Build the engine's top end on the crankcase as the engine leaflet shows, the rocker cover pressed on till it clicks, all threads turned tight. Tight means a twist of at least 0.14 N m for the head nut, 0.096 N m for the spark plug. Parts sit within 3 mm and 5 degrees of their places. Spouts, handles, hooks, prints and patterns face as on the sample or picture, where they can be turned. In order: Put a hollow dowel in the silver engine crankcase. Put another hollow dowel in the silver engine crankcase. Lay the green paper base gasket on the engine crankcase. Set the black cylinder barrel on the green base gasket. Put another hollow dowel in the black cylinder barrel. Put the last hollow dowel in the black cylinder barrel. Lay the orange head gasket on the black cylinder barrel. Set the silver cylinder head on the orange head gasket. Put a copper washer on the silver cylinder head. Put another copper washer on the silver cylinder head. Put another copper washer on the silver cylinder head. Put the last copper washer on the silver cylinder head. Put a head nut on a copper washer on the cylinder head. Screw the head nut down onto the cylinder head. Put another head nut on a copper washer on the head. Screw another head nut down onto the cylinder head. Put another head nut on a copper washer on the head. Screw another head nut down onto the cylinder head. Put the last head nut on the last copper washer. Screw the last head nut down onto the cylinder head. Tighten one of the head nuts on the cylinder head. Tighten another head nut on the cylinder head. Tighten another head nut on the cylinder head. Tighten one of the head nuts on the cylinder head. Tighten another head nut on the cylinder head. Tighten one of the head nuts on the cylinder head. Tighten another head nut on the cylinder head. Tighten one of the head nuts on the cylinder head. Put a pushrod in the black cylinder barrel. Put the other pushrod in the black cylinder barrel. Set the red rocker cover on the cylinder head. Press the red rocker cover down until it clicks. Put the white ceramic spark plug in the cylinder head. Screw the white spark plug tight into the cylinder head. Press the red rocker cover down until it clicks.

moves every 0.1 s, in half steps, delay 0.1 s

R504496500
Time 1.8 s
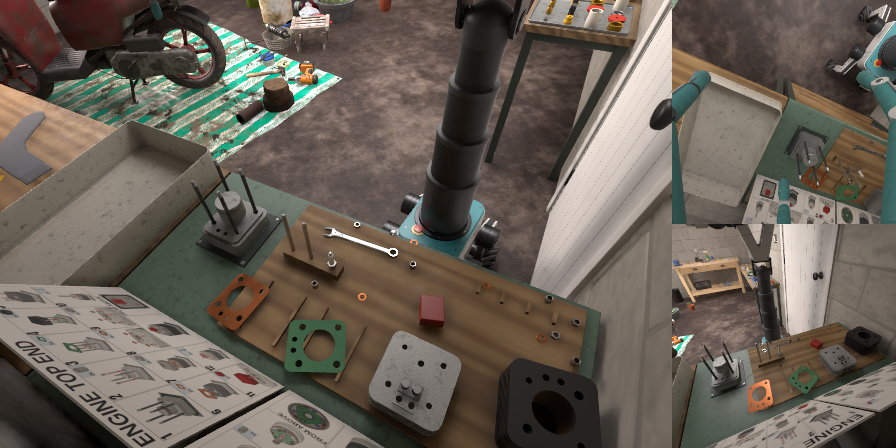C551 R414566453500600500582500443175t500404700i583548700m417548700e451511535

R504500500
R504510500e503508504
R503524499e503520504
R502538501e503530504
R502548501e506532505
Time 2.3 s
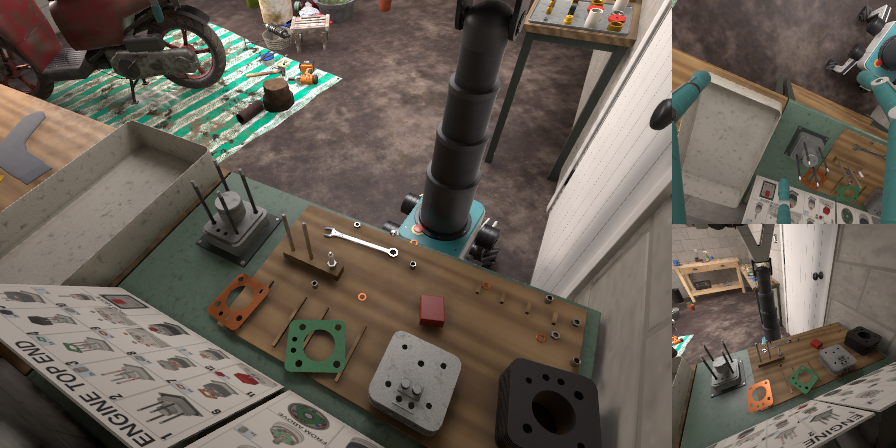C551 R414567453500600500582500443175t500404700i583548700m417548700e451512535

R504546500e504532505
R504544500e504532505
R504540500e503534504
R504538500e503536504
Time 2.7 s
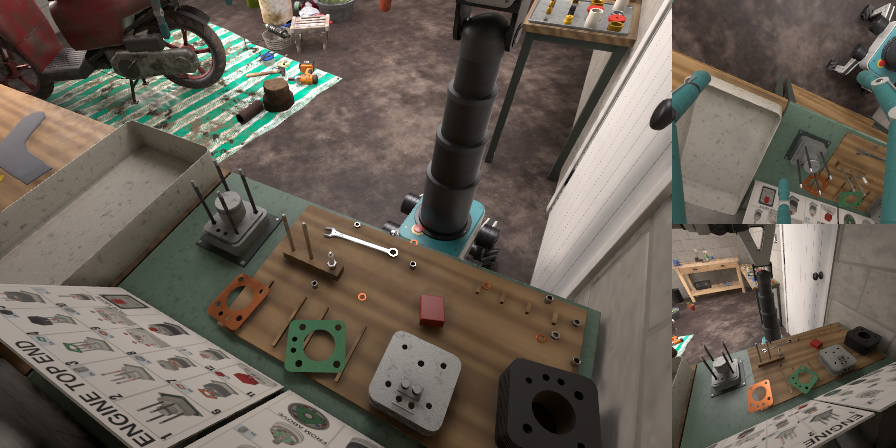C551 R414575453500600500582500443175t500404700i583548700m417548700e451518535

R504538500e503536504
R503532499e504536502
R502538501e502538501
R502546501e504540502
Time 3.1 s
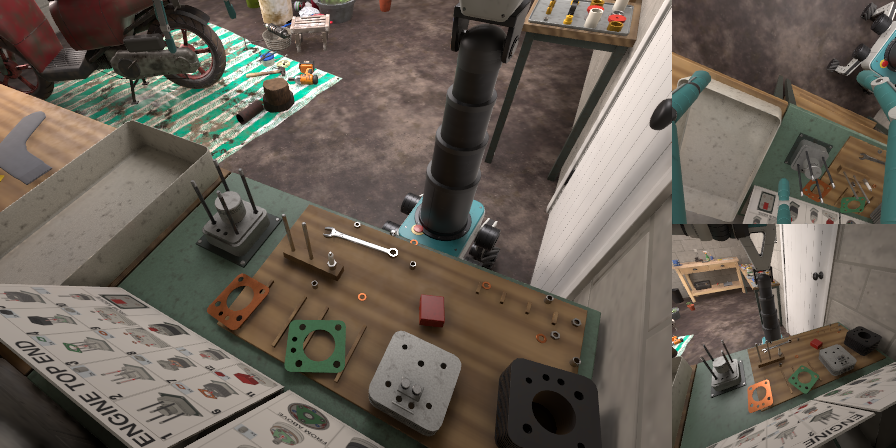C551 R414582453500600500582500443175t500404700i583548700m417548700e452524535

R502552501e504546502
R504554500e502548501
R504554500e502548501
R504554500e502544501
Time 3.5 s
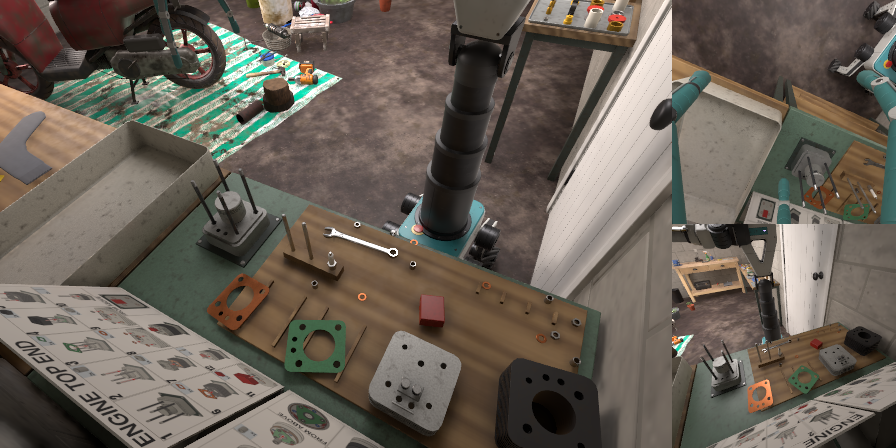C551 R413590453500600500582500443175t500404700i583548700m417548700e452531535

R504550500e504538502
R504550500e504540502
R503552499e504540502
R503552499e504538502
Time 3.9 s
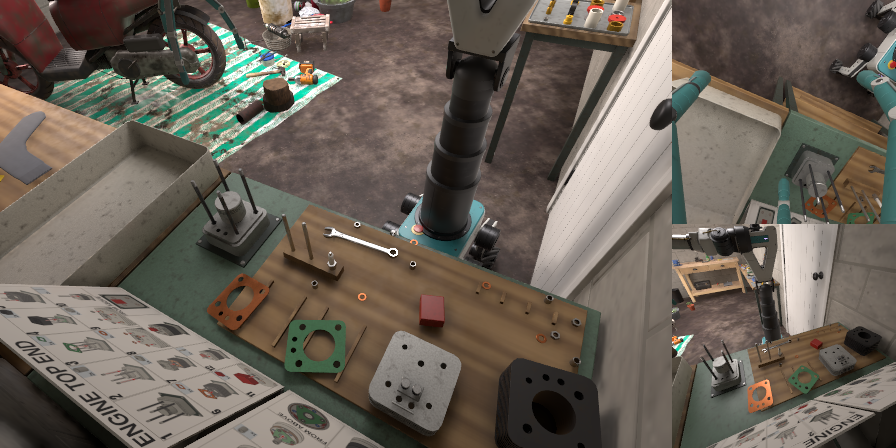C551 R414599453500600500582500443175t500404700i583548700m417548700e452538535

R503548499e505530503
R504538502e506528501
R504526502e504522500
Re505508503
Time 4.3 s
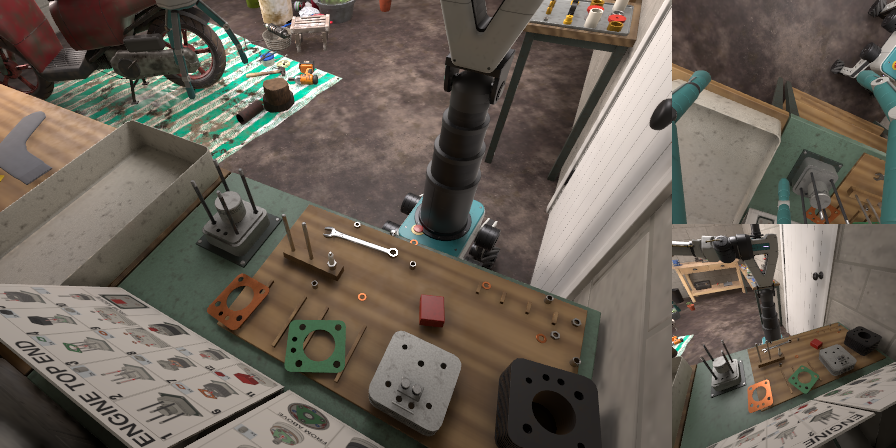C551 R414608453500600500582500443175t500404700i583548700m417548700e453544535

hold
R504496500
R504498500
hold
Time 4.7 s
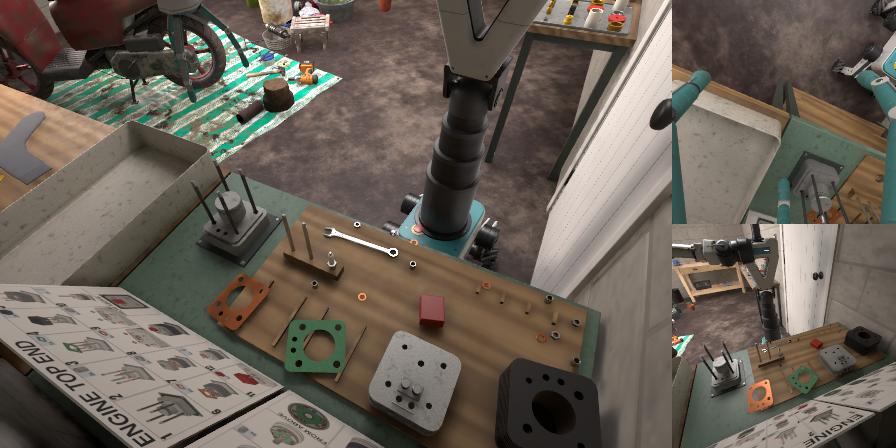C551 R414609453500600500582500443175t500404700i583548700m417548700e453545536

hold
hold
B502502506
B505506521
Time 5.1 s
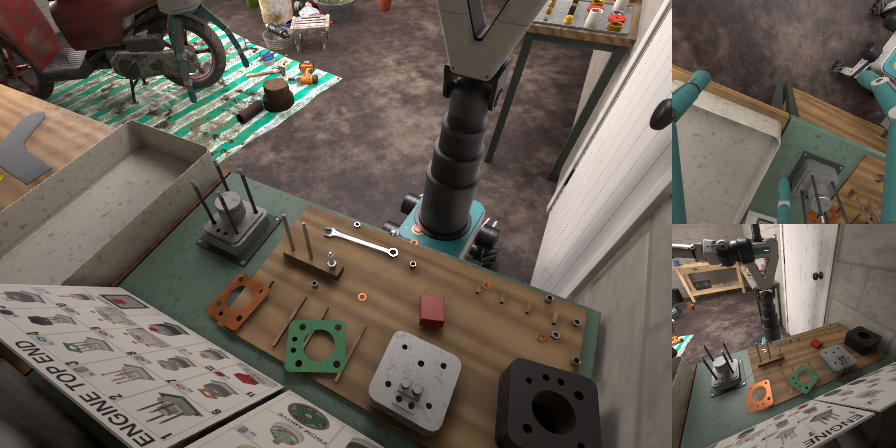C551 R414609453500600500582500443175t500404700i583548700m417548700e453545535

B509511539
B512515553
B515518560
B515518561
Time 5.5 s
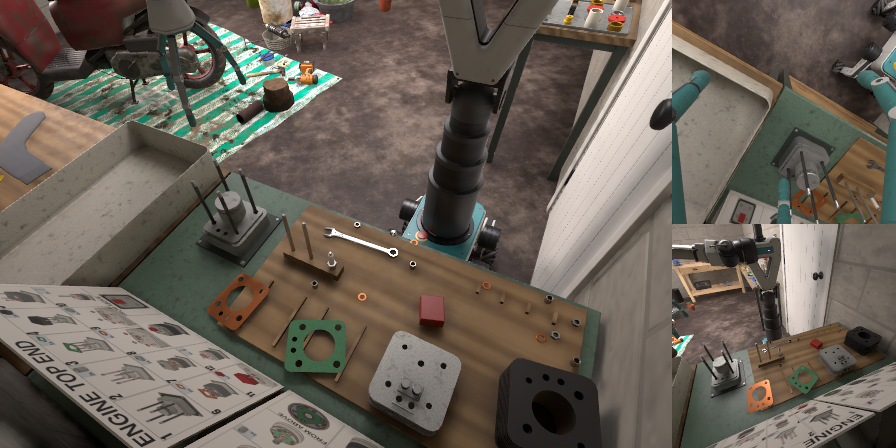C551 R417610426500600500589500454175t500404700i583548700m417548700e447545517

B514516556
B511511544
B506506527
hold
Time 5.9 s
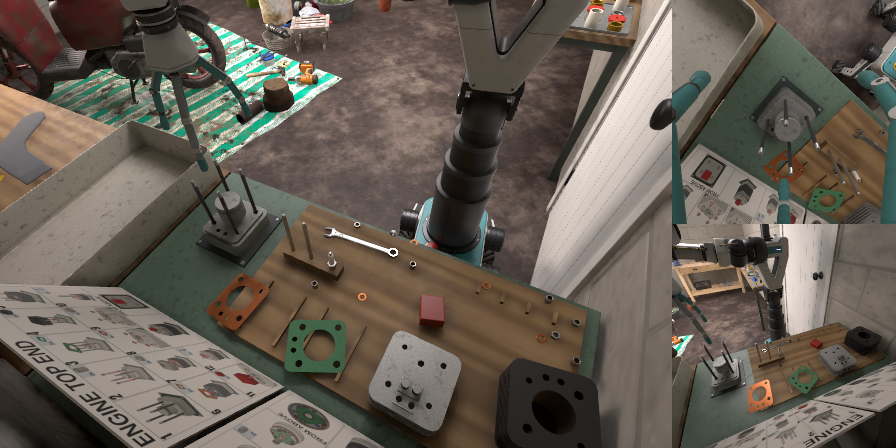C551 R427609394500600501595500468175t500404700i583548700m417548700e442545487

hold
hold
hold
hold
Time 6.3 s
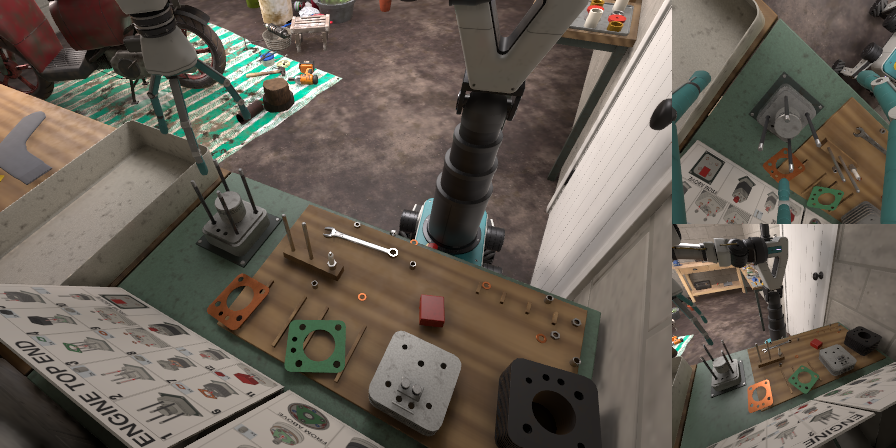C551 R426609394500600500595500468175t500404700i583548700m417548700e441545484

hold
hold
hold
hold
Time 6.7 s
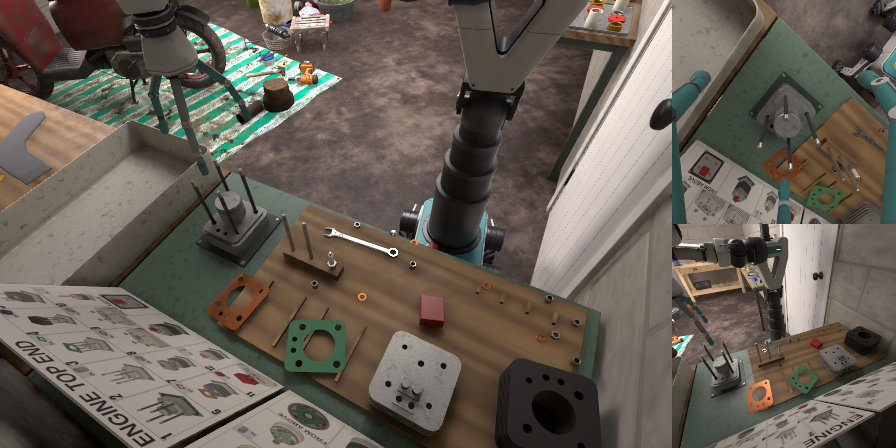C551 R427609394500600500595500468175t500404700i583548700m417548700e441545484

hold
R519498494500502500500t500504500i496498500m504498500
R542500484t500510500i492495500m509495500
R576504467500506500500t500512500i490494500m510494500
R605506455500508500500t500511500i490495500m509495500
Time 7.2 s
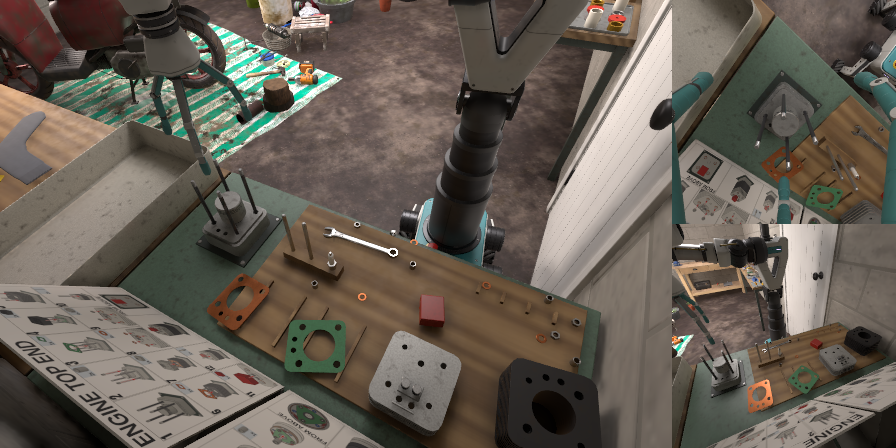C551 R429609393500600500595500468169t500409700i579545700m422545700e441546483

R624508445500510500500t500511500i490495500m510495500
R634508442500510500500t500511500i491495500m510495500
R637512441500510500500t500511500i491494500m509494500
R637514441500510500500t500511500i491494500m509494500e485602391
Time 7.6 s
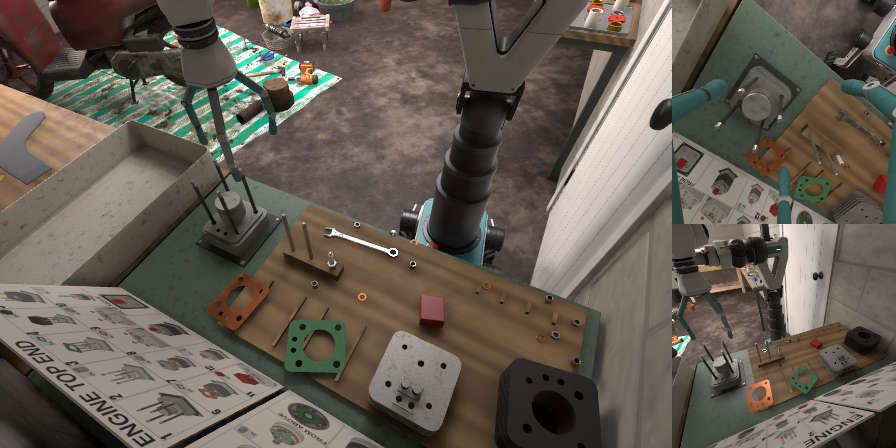C551 R446611385500600500593500463139t500425700i566538700m435538700e437557473

R637520441498510499500t500511500i491494500m509494500e494580386
R637526441498510499500t500511500i490495500m510495500e498554391
R634536442500510500500t500511500i490495500m510495500e502530393
R633544443500510500500t500511500i490495500m510494500e505514395
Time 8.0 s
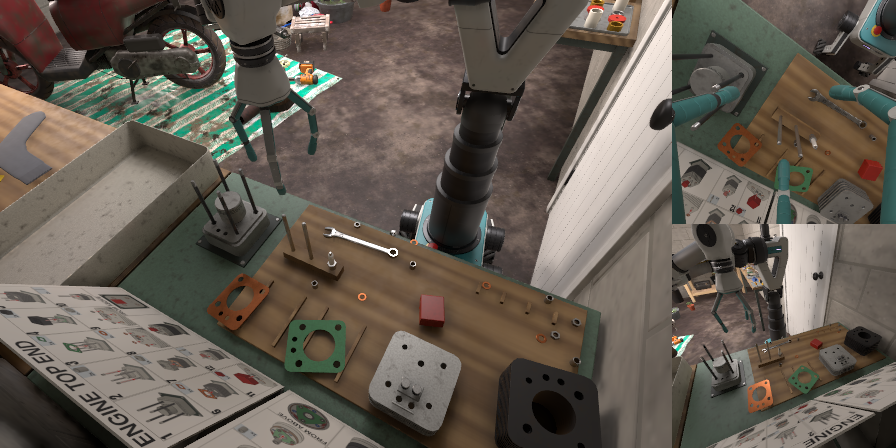C551 R468615375500600500591500458111t500439700i554531700m446531700e435572454

R628554445500510500500t500512500i490494500m510494500e511508397
R625560446500510500500t500512500i490494500m510494500e518522397
R622568449498510499500t500512500i490494500m510494500e526528398
R621572450498510499500t500512500i490494500m510494500e532534399
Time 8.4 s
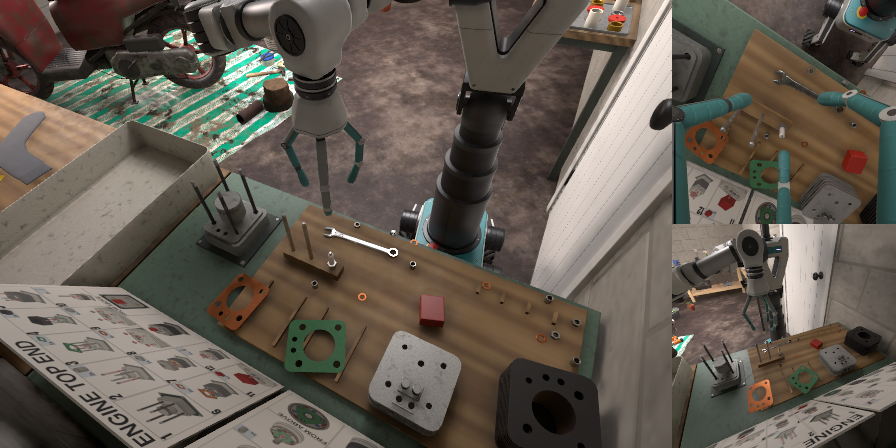C551 R489623365499600500588501453081t500454700i541524700m459524700e437575434

R619576449498510499500t500512500i490494500m511494500e538542402
R618576451498510499500t500513500i489494500m511494500
R616576450499510497500t500513500i489494500m511494500
R613572453498510499500t500511500i489494500m511494500e553536412
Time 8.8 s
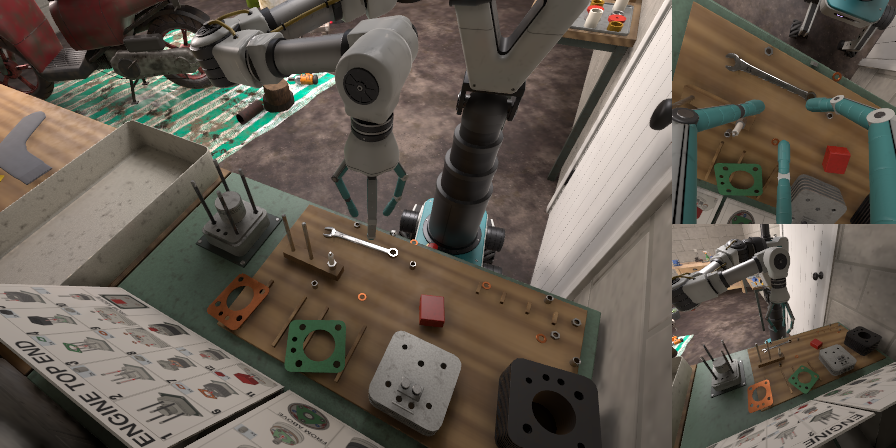C551 R508635356499600500585501448051t500470700i529517700m472516700e443582416

R595560461498508499500t500506500i495497500m505497500e544522428
R571544472498506499500t500503500i495497500m505497500e537512447
R542526484498504499500t500505498i494496498m506496498
Rt500514495i483490494m517490494
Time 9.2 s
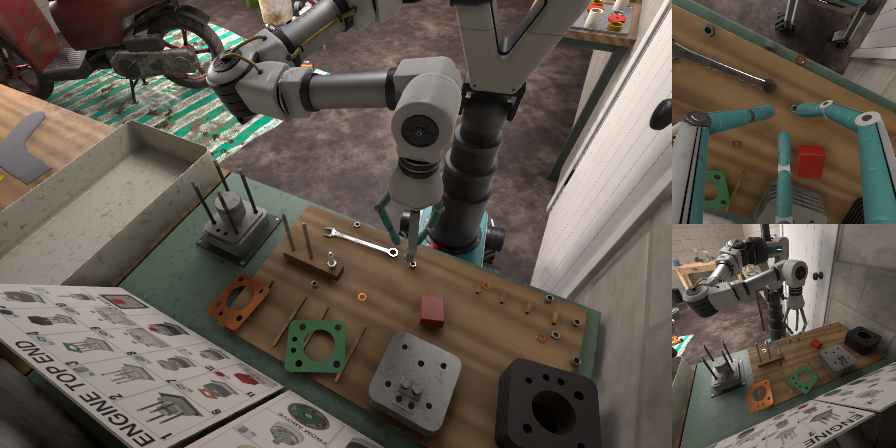C551 R523646349499600501583501444029t500481700i519511700m481511700e451587402

Rt500502499i497498499m503498499
Rt500495502i504502502m496503502
Rt500491503
hold
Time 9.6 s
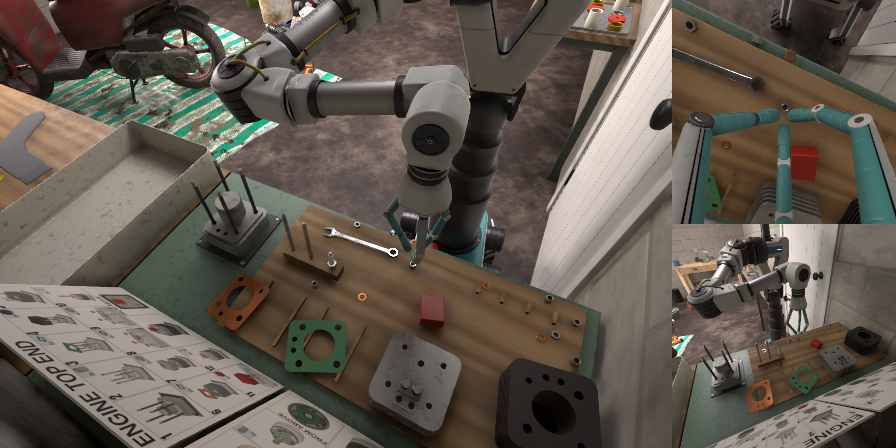C551 R526648348500600500582500443015t500486698i512507698m489507698e453588401

hold
Rm499500500
R504496502
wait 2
R506512501
R506528501
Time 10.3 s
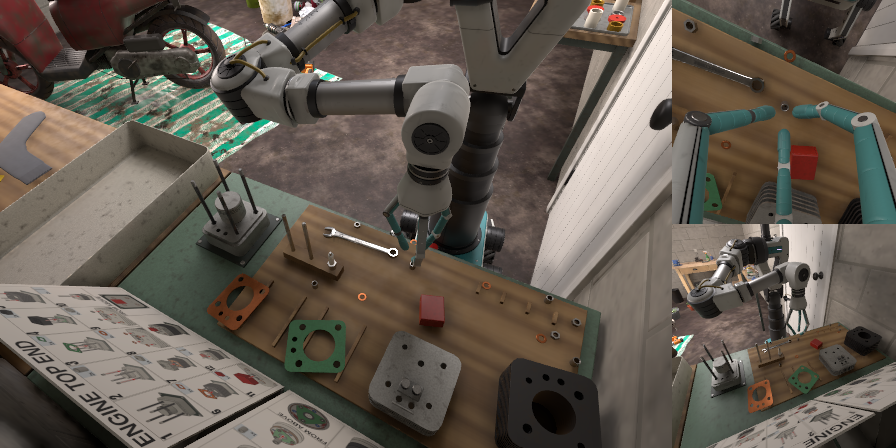C551 R526648348500600500582500443024t500482699i516509699m484509699e453588401

R506546501
R504554502
R504550502
R504536502
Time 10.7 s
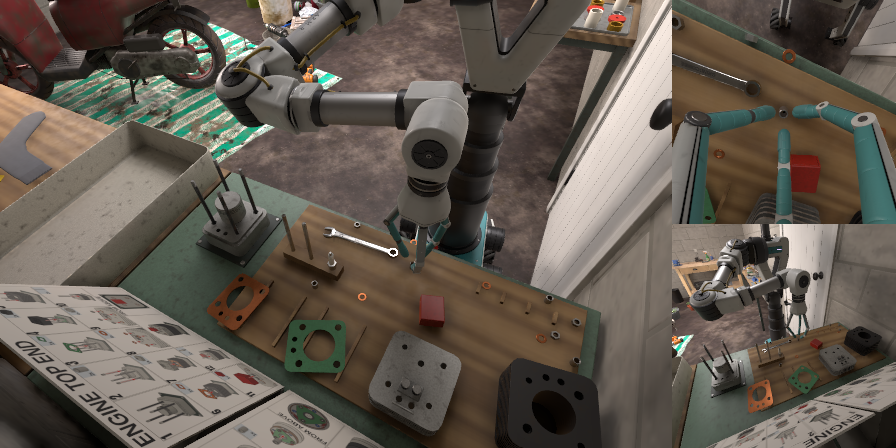C551 R526655348500600500582500443024t500482699i516509699m484509699e453591402

R502520501
hold
hold
Rt500502500i498499500m502499500
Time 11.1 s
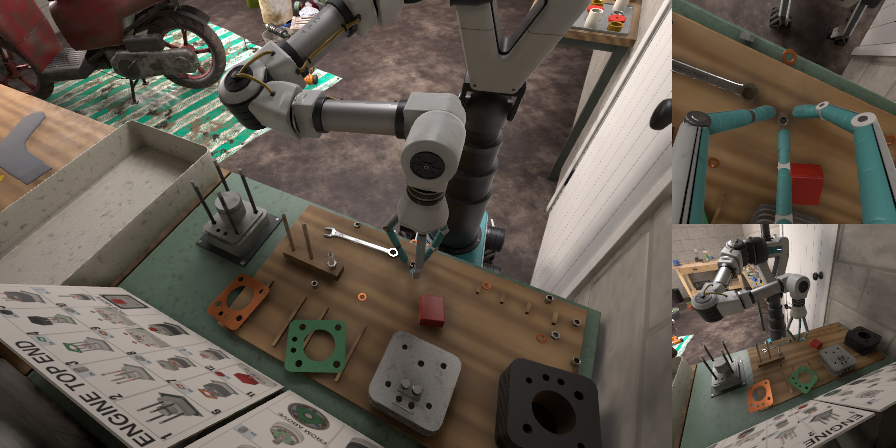C551 R526659348500600500582500443024t500482699i516509699m484509699e454594403

Rt500505500i496498500m504497500
hold
Rt500505500i496498500m504498500
Rt500505500i496497500m504498500
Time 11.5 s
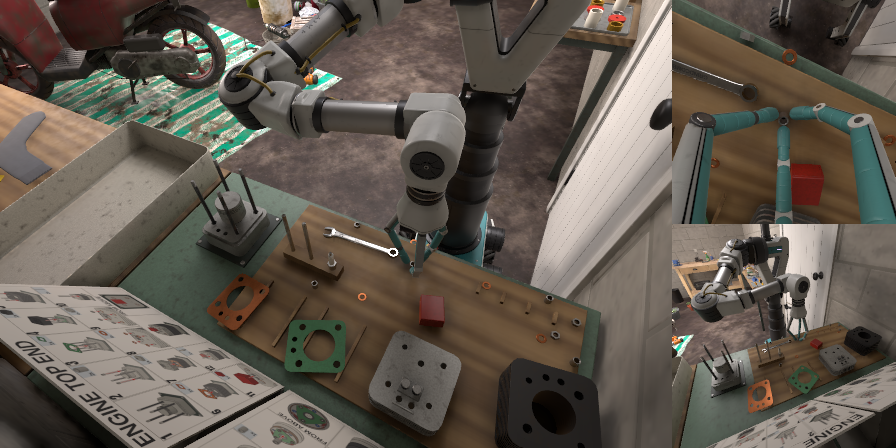C551 R526659348500600500582500443015t500486699i512507699m488507699e454594403

Rt500501500i499499500m501500500
Rt500504499i494496498m506496498
Rt500506497i491495496m509495496
hold
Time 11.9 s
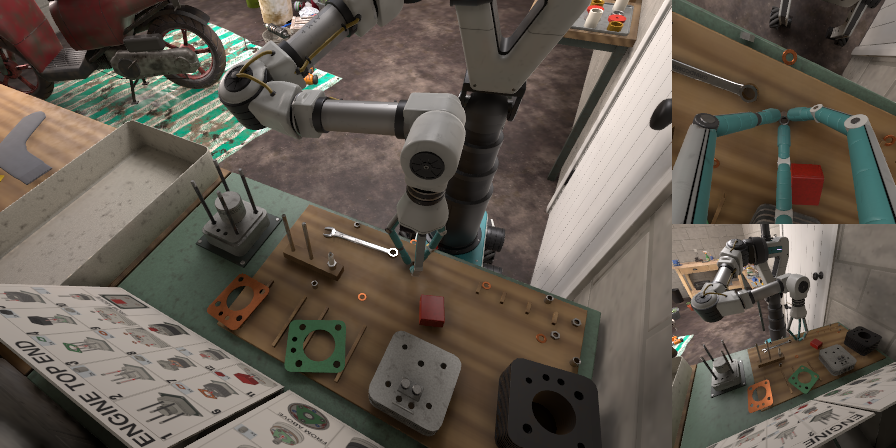C551 R526659348500600500582500443009t500489699i509505699m490505699e454594403

Rt500506498i492496497
hold
hold
R504490502
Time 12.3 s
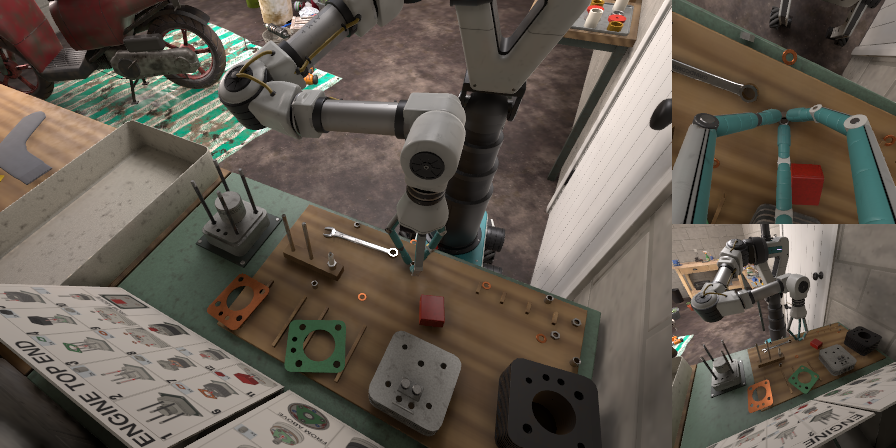C551 R526659348500600500582500443008t500490699i509505699m491505699e454594403

R504480502
R502458501
R496438503
R471424512502502501500
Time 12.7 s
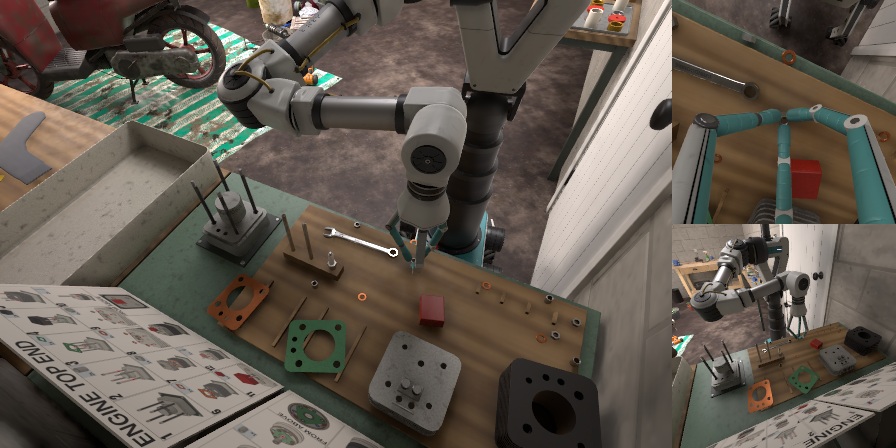C551 R526655348500600500582500443008t500490699i509505699m491505699e453593403

R441418526502504501500
R413420536500506500500
R396426543500506500500
R390432546500506500500
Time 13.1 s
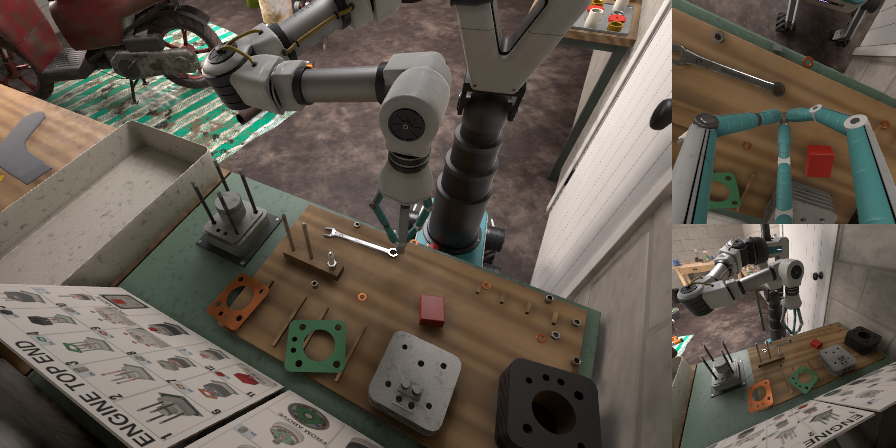C551 R517643352500600500581500441008t500490699i509505699m491505699e448586407

R387434547502506501500
R387434547502506501500
R387434547502506501500
R388434545502506501500
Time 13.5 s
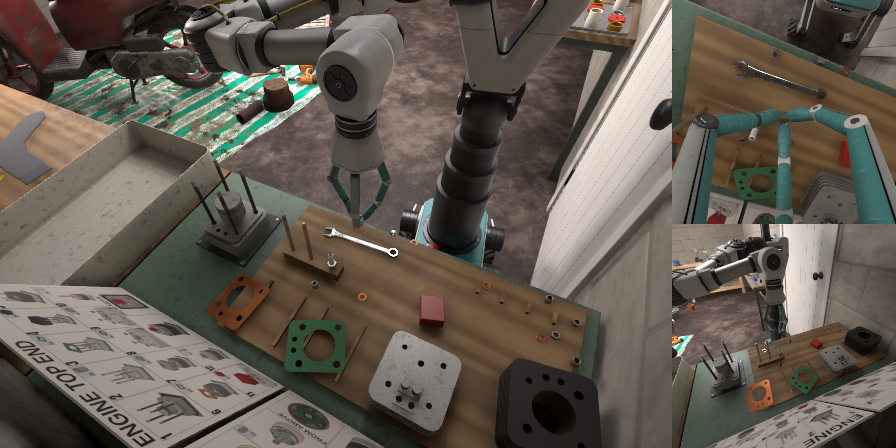C551 R498632359500600500579500438008t500490699i509505699m491505699e439577425

R388434545500506500500
R388434545499506502500
R387434547499506502500
R387434547501506503500
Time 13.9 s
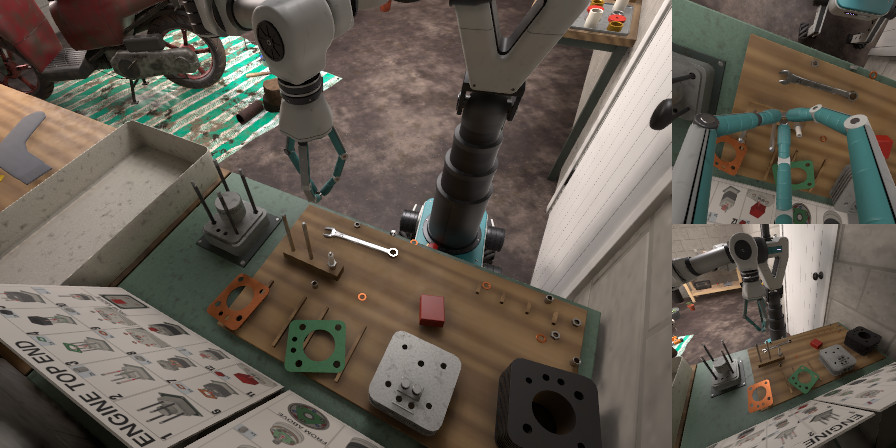C551 R479622367500600500577500436008t500490699i509505699m491505699e435568443

R386434546502508501500
R387434547502508501500
R387436547
R390444546500506500500
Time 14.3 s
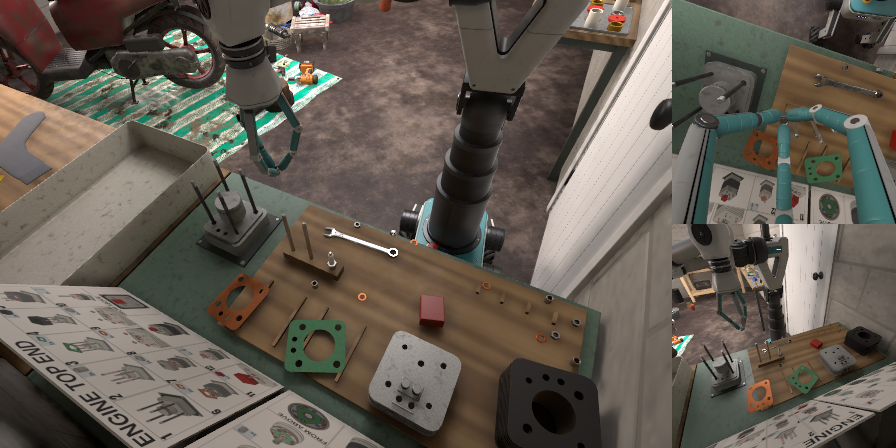C551 R460612374500600500574500433008t500490699i509505699m491505699e434562458

R396458543499506502500
R424486533
R458512521
R484520510
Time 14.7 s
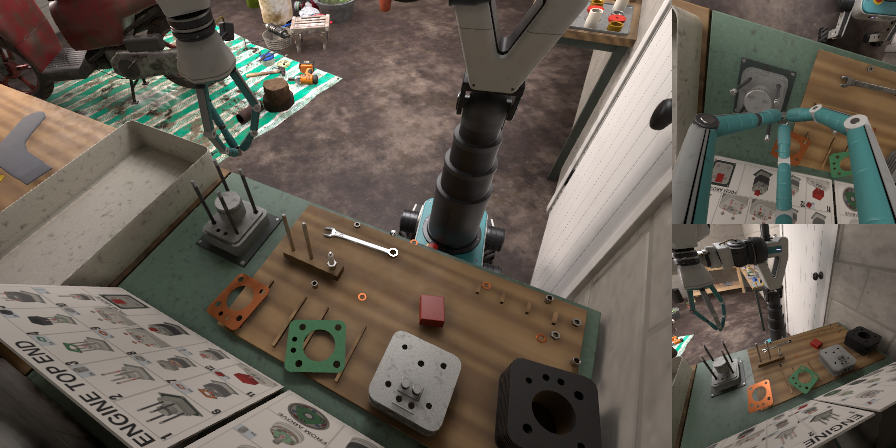C551 R445606381500600500572499431008t500490699i509505699m491505699e436558468

R496514503
hold
hold
Rm507495497
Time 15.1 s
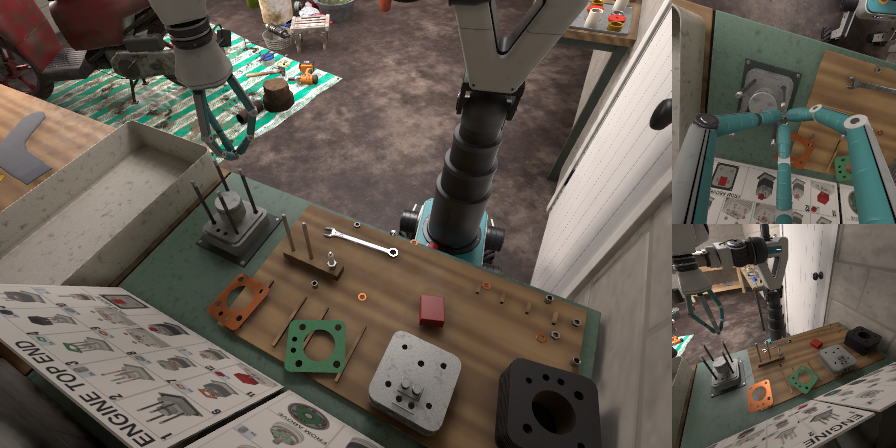C551 R443609381500600500572500431008t500490699i509505699m491505699e436558470

hold
hold
hold
R506496501
hold
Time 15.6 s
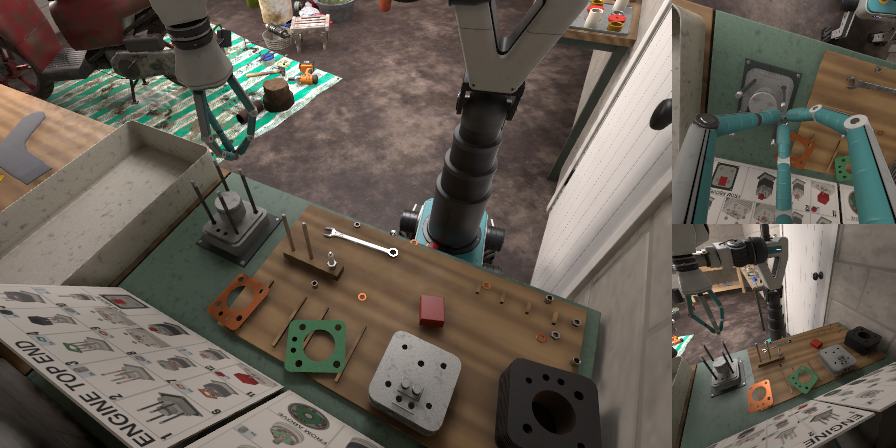C551 R443609381500600500572500430008t500490699i509505699m491505699e436558470

hold
hold
hold
R502510501t500509497i488493495m512493495
R502524501501500498500t500510497i487492495m513493495
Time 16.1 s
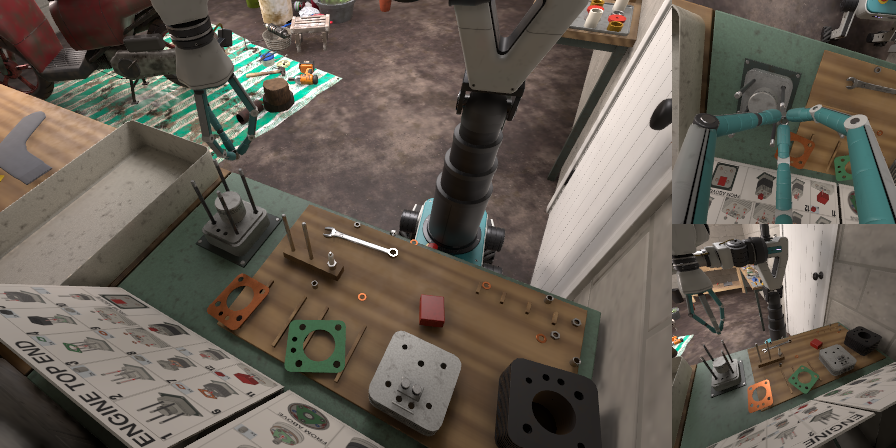C551 R443609381500600500572500431008t500490699i509505699m491505699e436558470

R501534503
R500536500m513492495
R500526500
R500516500
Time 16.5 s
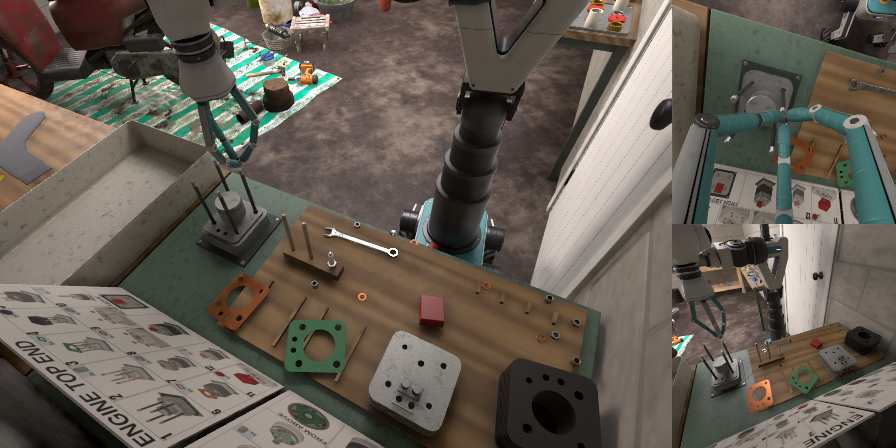C551 R443614381501600500572500430007t500491699i509505699m491505699e436558471

R502506501
R505504503
hold
R505500503
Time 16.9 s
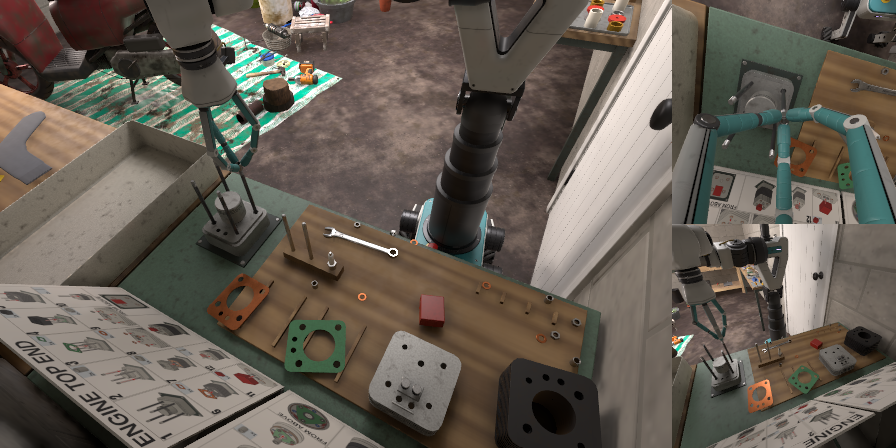C551 R443616381501600500572500431007t500491699i509505699m491505699e436558471

R503500504
R501500503
R502502501
R503504499
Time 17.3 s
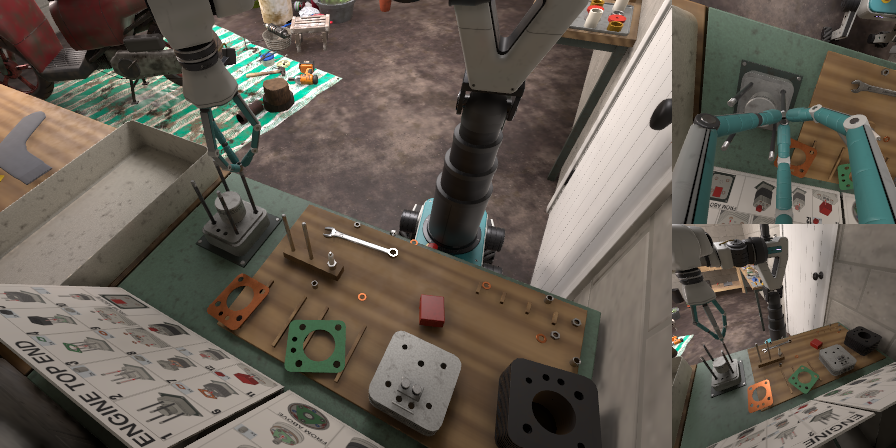C551 R443617382500600500572500431007t500491699i509505699m491505699e436558472

R503514499
R504526500
R504540502
R504548502
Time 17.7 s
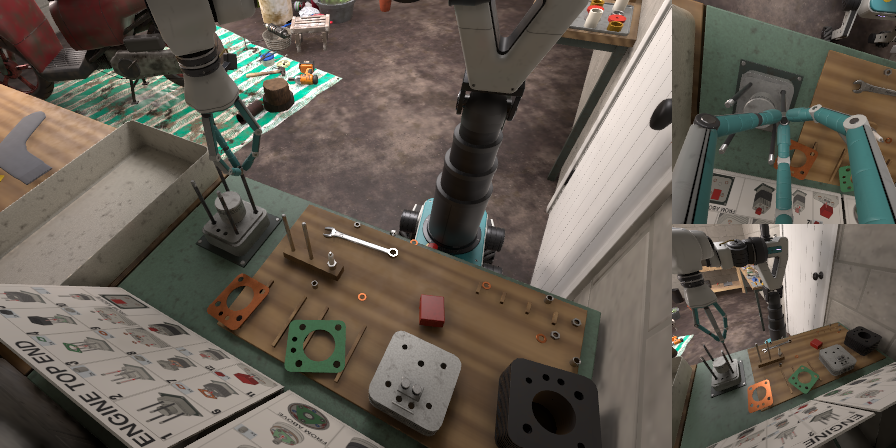C551 R443620381500600500572500430007t500491699i509504699m491505699e436558472

R504550502
R504544500t500507497i491495496m510495496
R504530502t500502499i497498499m503498499
Rt500499500i501500500m499500500
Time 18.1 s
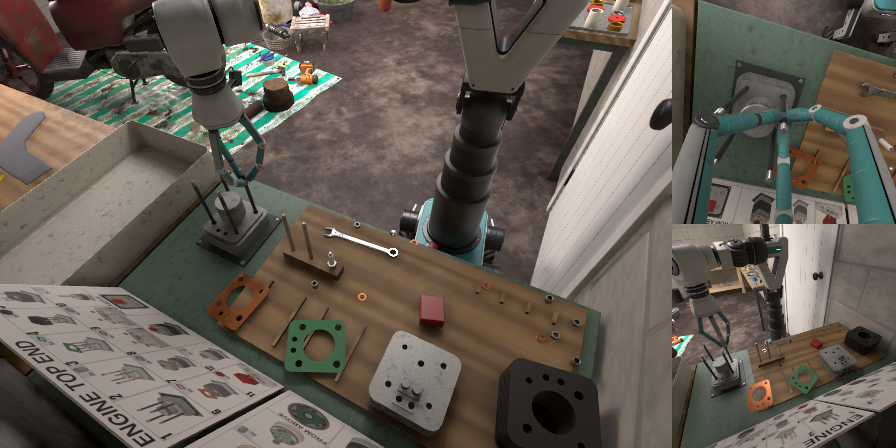C551 R443627381501600500572500431007t500490699i508504699m491505699e437559473

Rt500499500i501501500m499501500
Rt500498500i502501500m499501500
Rm499501500
hold
R503488499
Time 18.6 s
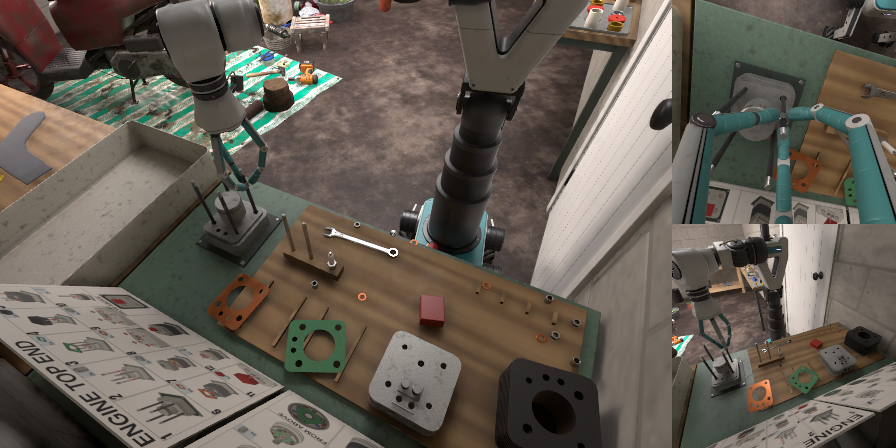C551 R443629381501600500572500431013t500487699i511506699m489506699e437559473

R503478499t500499500i501501500
R503478499
hold
Rm499501500
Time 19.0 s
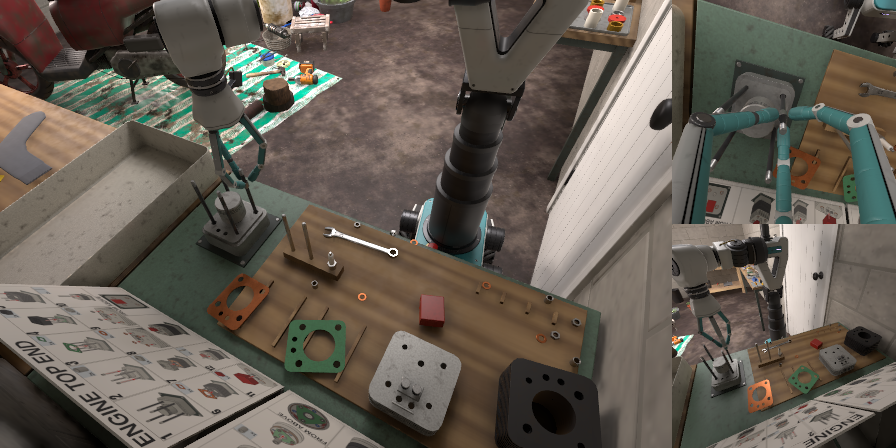C551 R443627381501600500572500431014t500486699i512506699m488506699e437559473

hold
hold
Rt500503500i496498500m504498500
hold
Rt500503500
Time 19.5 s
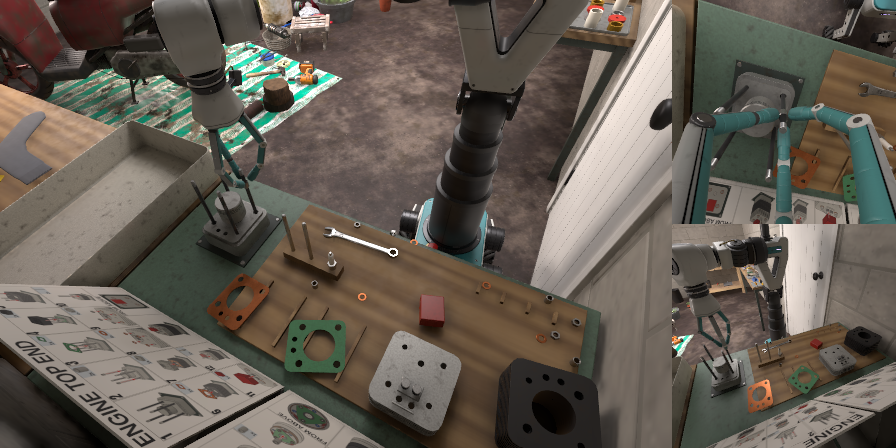C551 R443626381501600500572500431011t500488699i510506699m489506699e437559473

Rt500503500i496498500m504498500
Rt500503500m504498500
Rt500499500i496498500
Rt500502499i497498498m504498498
Rt500506498i492495496m509495496
Rt500511496i487493493m514492493
Ri487493494m513492494
hold
Rt500509497
R504502502
R504508502
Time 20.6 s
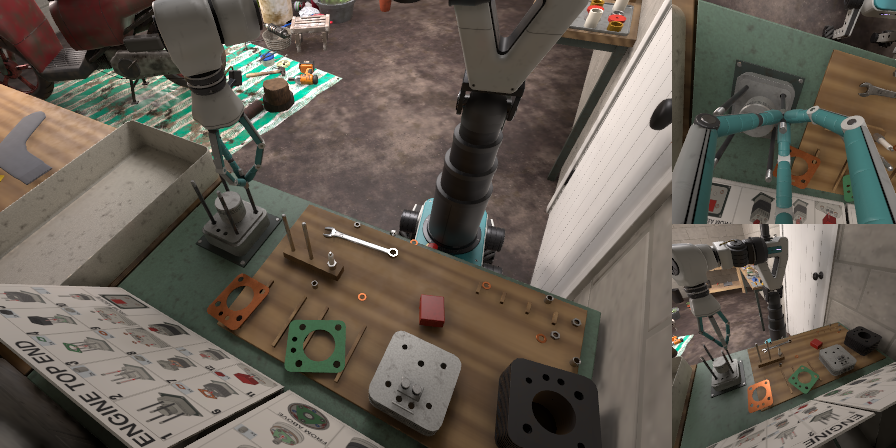C551 R443626381501600500572500431003t500491698i506503699m493504699e437559473

R504518502
R504526502
R504534502
R501542503
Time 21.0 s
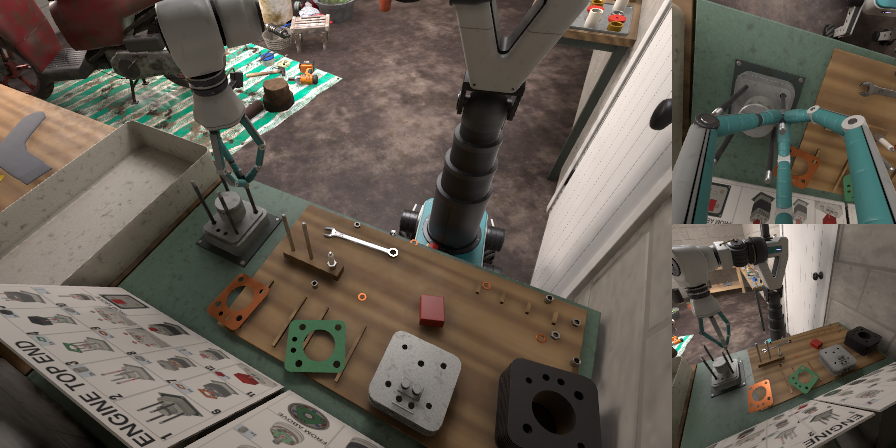C551 R443627381500600499572500430003t500491698i506503697m494503698e437559473

R501550503
R501552503
R501552503
R501552503
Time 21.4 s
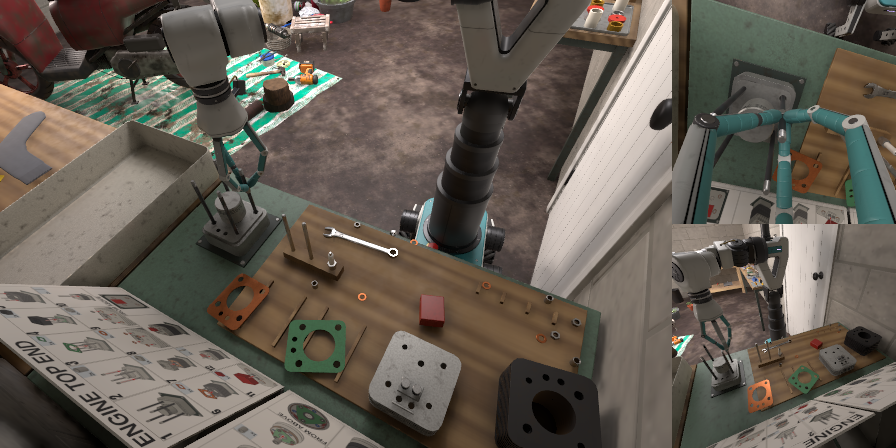C551 R443631381500600499572500431002t500491698i506502697m495503697e437559473

R503552504
R503552504
R503552504t500505498i494497498m505496498
R503552504t500500501i500500501m500500501
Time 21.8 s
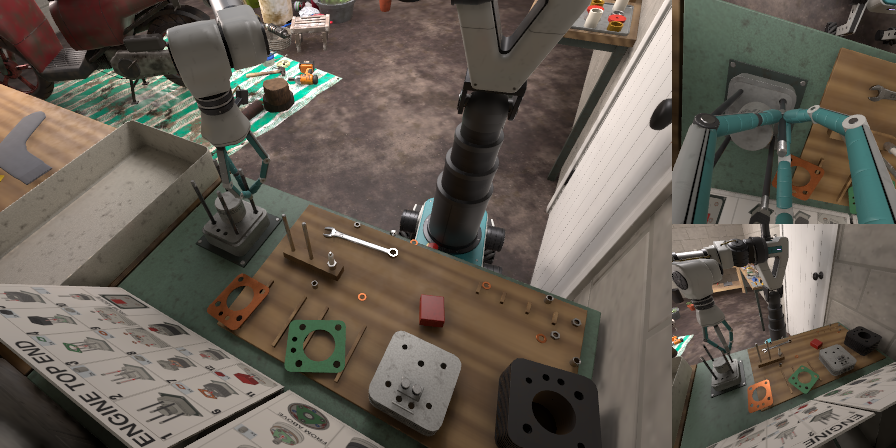C551 R443636381500600499572500431002t500491698i506502697m495504697e437560473

R501544503t500499500i501500500m499499500
Rt500498500i502500500m498499500
R503508504i501500499m498499499
R504502502
